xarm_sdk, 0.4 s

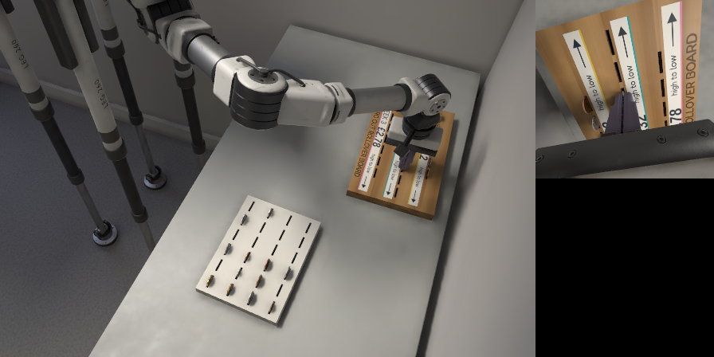R 806 107 41, 0 1 -100, -98 -18 0, 1. Base. Camera 897 -682 978, -30 51 -81, 86 51 0
arm.set_servo_cartesian([805.6, 106.6, 41.1, 180.0, 0.4, -79.6])
arm.set_gripper_position(4)
base.move(0.0, 0.0, 0.0)

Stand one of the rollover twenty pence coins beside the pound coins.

arm.set_servo_cartesian([805.9, 106.6, 37.9, 180.1, 0.4, -79.6])
arm.set_gripper_position(120)
base.move(0.0, -0.2, 0.0)
